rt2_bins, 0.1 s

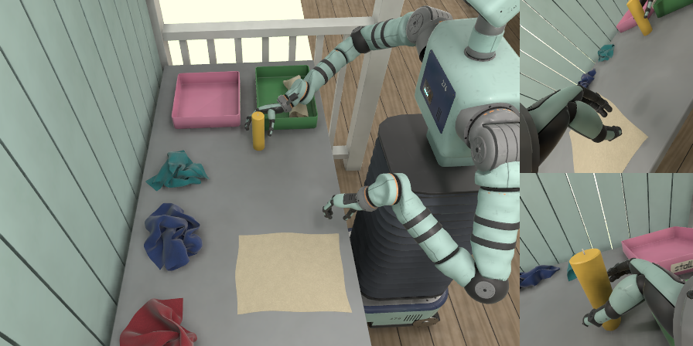R 539 -209 80, 38 78 -50, 90 -44 0, 72, tips 12 -3 104, 18 81 106, 3 82 105. L 331 178 108, 8 -2 -100, -96 28 -8, 29, tips 12 -19 105, 18 -60 105, 3 -60 106. Base. Camera 558 822 1067, -1 -65 -76, -100 4 -2

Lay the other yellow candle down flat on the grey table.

0 128 128 128 128 128 128 27 128 128 128 128 128 128 128 128 128 128 128 128 128 128 128 165 128 128 128 128 128 128 128 128 128 128 128 128
